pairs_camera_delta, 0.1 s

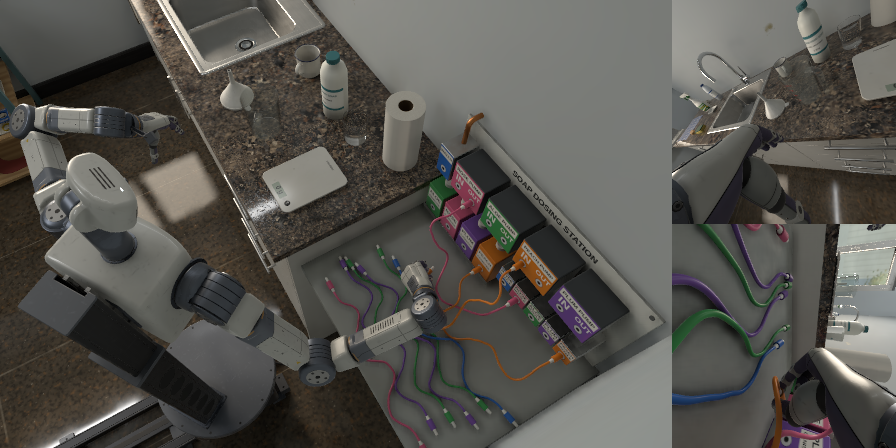R 256 146 1439, 55 -13 82, -71 -59 38, 3, tips 15 34 124, 17 58 126, 7 44 71, -10 40 63, -21 39 56. L -480 -225 1425, 4 50 87, -46 78 -43, 96, tips 15 12 123, 21 -106 124, 4 -106 125, -13 -107 122, -28 -104 102. Base. Camera 1375, -4 -50 -87

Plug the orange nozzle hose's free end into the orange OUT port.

R: position x=-27 y=+12 z=-36 rotation rx=+0.1 ry=-0.1 rz=+0.0 grip=-3 thumb thumb_x=+1 thumb_y=+13 thumb_z=-4 index index_x=+1 index_y=-14 index_z=-5 middle middle_x=+0 middle_y=+0 middle_z=-3 ring ring_x=+0 ring_y=+0 ring_z=-3 little little_x=+0 little_y=+1 little_z=-2 | L: position x=+0 y=+0 z=+0 | base forward=+0 left=+0 turn_left=+0.0
